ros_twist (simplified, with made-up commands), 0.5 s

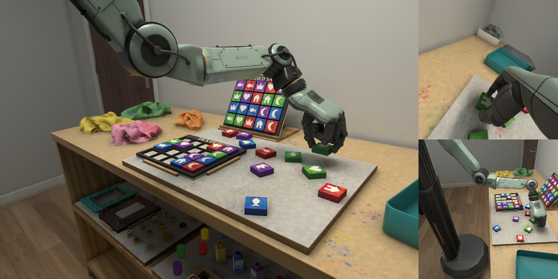R 692 -281 74, 17 0 -98, -2 -100 0, 24, tips 20 26 149, 19 86 150, 8 53 81, -13 49 73. Base. Camera -26 -542 348, 68 65 -33, 68 -73 -5

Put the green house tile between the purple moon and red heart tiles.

twist: {linear: {x: -0.057, y: 0.108, z: 0.006}, angular: {x: 0.06, y: 0.05, z: 1.15}}
gripper: {position: 0.010}
thumb: {thumb_x: 0.000, thumb_y: 0.000, thumb_z: 0.000}
index: {index_x: 0.000, index_y: 0.000, index_z: 0.000}
middle: {middle_x: 0.000, middle_y: 0.000, middle_z: 0.000}
ring: {ring_x: -0.002, ring_y: 0.002, ring_z: -0.002}
cmd_vel: {linear: {x: 0.000, y: 0.000}, angular: {z: 0.000}}
